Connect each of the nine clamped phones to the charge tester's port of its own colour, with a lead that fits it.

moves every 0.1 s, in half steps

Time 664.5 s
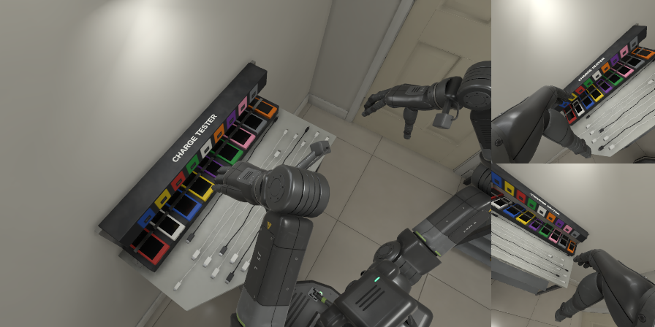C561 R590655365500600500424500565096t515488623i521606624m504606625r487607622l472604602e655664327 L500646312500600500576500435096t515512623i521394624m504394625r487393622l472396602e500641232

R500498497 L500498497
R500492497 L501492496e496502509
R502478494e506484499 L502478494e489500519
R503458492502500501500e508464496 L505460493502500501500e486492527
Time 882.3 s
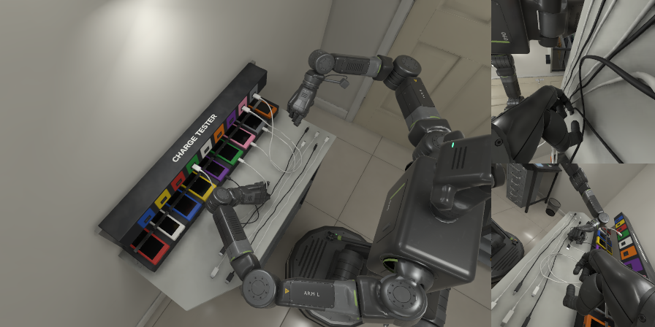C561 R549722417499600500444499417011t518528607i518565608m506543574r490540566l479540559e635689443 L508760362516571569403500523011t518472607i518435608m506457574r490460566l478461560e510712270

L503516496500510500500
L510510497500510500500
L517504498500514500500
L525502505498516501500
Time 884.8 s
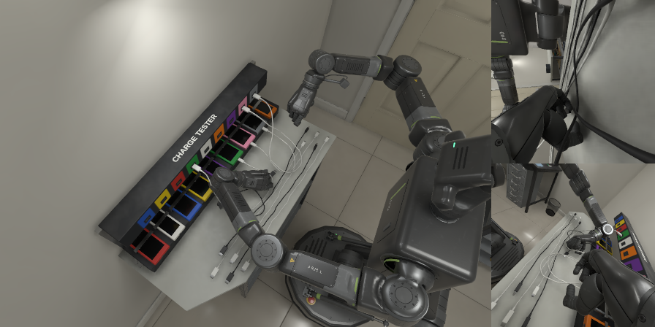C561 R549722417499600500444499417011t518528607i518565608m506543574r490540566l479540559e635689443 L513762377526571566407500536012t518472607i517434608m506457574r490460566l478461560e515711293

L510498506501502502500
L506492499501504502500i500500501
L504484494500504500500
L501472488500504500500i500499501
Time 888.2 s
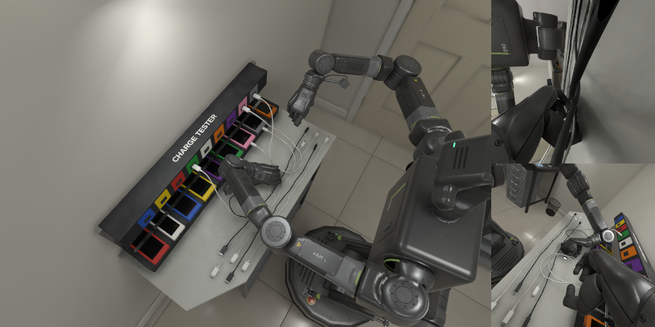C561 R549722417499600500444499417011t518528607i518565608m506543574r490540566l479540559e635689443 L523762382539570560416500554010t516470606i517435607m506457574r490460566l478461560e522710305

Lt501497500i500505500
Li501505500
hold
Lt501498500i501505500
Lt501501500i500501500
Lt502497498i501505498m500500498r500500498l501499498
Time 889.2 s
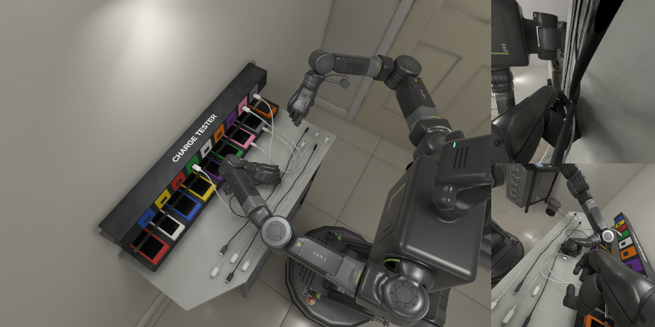C561 R549722417499600500444499417011t518528607i518565608m506543574r490540566l479540559e635689443 L524762382539570560416500554003t517466605i518439607m507457571r490460563l479461557e522710305

Lm500500497r500500497l500500498
L498502496m500500497r500500497l500500498
L498498496
L498496496500496500500i502511496m500500497r500499497l500499498
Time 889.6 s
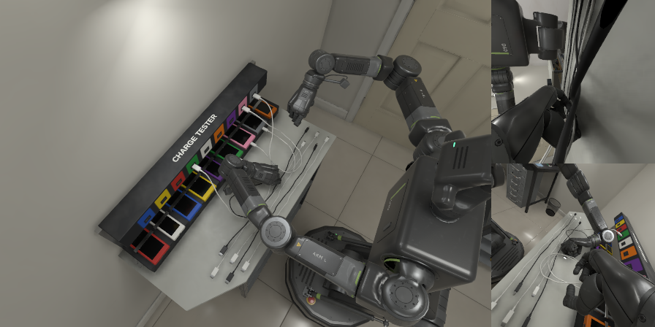C561 R549722417499600500444499417011t518528607i518565608m506543574r490540566l479540559e635689443 L523762382539570559416500554003t517466606i518439607m507456567r490460559l479461554e522710305

L496494493500490500500
L496490488500482500500t501490495m500500497l500499498
L495488487500474500500e465504435
L495484487502470499500t501493497i501508496m500499498r499499499l500499498e466502430
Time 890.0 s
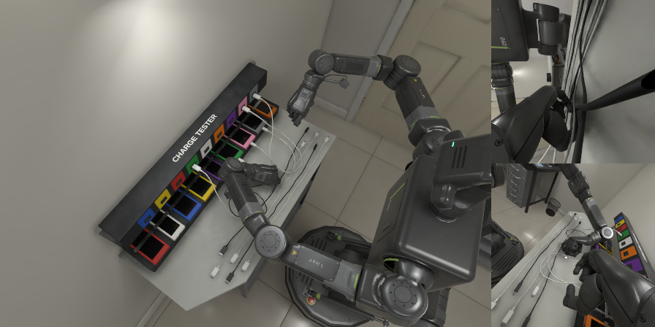C561 R549722417499600500444499417011t518528607i518565608m506543574r490540566l479540559e635689443 L522761381532571563411500545003t517466606i519439608m507456564r491459557l479459552e517711297

L494480488502468499500t501496498i500506497r499499499
L494474488502470499500t501495497i500507497m500499499
L495468489500470500500t500496498i500506498m500499499r500499499
L495464491500470500500t500495498
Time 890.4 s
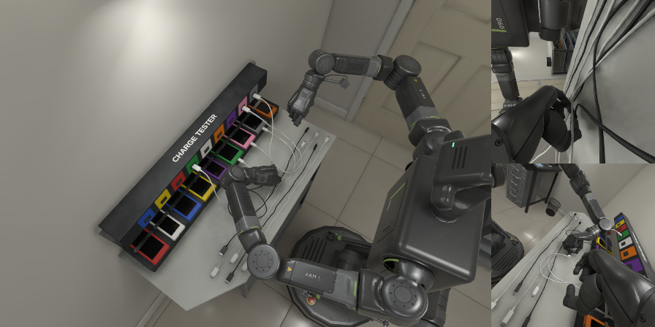C561 R549722417499600500444499417011t518528607i518565608m506543574r490540566l479540559e635689443 L520757379519571568404500526004t518467606i518440608m507455563r490458556l478459551e512711284

L495460494500468500500r500498499
L495464494502470499500
L495468494502474499500
L496478493500484500500e492486475
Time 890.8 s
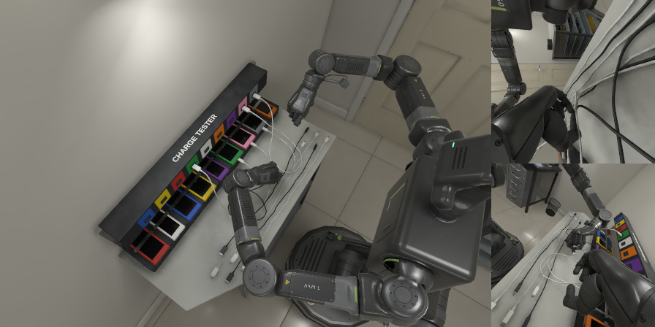C561 R549722417499600500444499417011t518528607i518565608m506543574r490540566l479540559e635689443 L519751379505571571400500507005t517467606i518440608m507455562r490457556l478459551e510710275

L498486496500492500500
hold
hold
hold
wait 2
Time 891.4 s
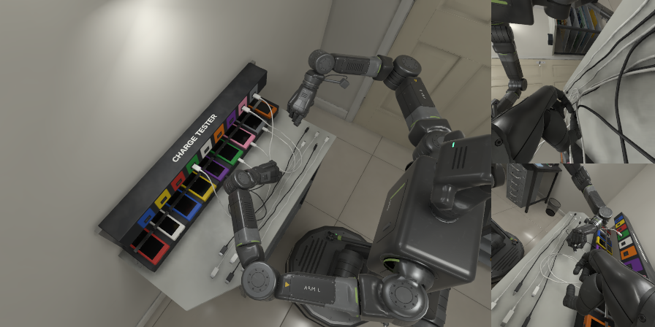C561 R549722417499600500444499417011t518528607i518565608m506543574r490540566l479540559e635689443 L518749379503571571400500504005t517467606i518440608m507455562r490457556l478459551e509708274

L499486498500490500500
L498472501500482500500
L496456505501472502500
L496448506501466502500
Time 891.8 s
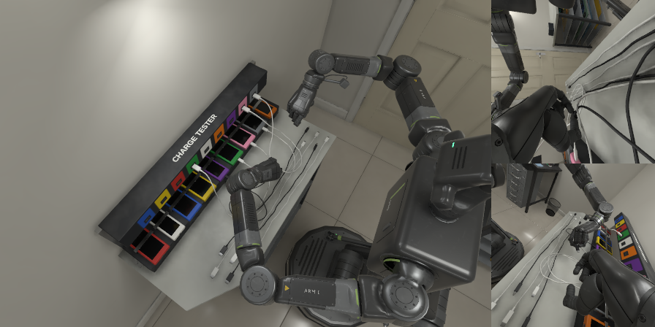C561 R549722417499600500444499417011t518528607i518565608m506543574r490540566l479540559e635689443 L518745379496571571400500494005t517467606i518440608m507455562r490457556l478459551e508706271

L495442507500462500500e487454475
L493442508499462498500
L490444512499462498500
L490448516499462498500
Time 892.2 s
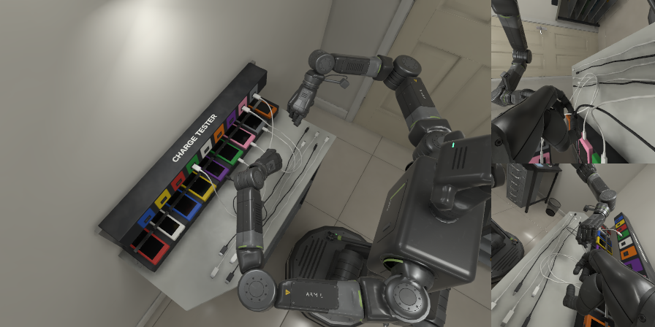C561 R549722417499600500444499417011t518528607i518565608m506543574r490540566l479540559e635689443 L515735381479571567405500469005t517467606i518440608m507455562r490457556l478459551e506697267

L489450522498462496500
L483452524495462496500e498430519
L480454531495462494500
L476458537493462495500
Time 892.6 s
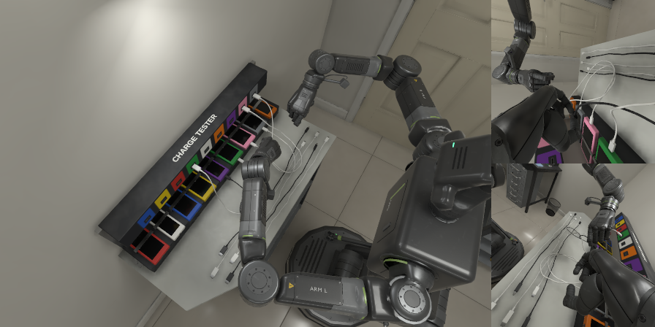C561 R549722417499600500444499417011t518528607i518565608m506543574r490540566l479540559e635689443 L511725387464574557417502444005t517467606i518440608m507455562r490457556l478459551e506685270

L473464543491464491500
L470466547489464492500
L466470549488464490500i501505497
L468470548488466490500t501493497i501506497e525454566
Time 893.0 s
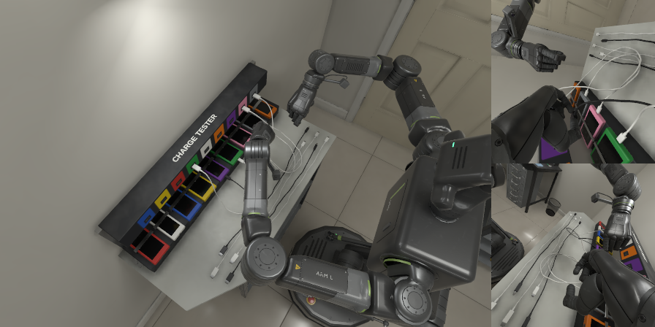C561 R549722417499600500444499417011t518528607i518565608m506543574r490540566l479540559e635689443 L505720396457580541432501426005t517467606i518440608m507455562r490457556l478459551e508675281

L473474540491472491500t501492496i502507496
L479478529495478494500t501491496i502508496
L489488514t500492496
Lt500494498i500505497
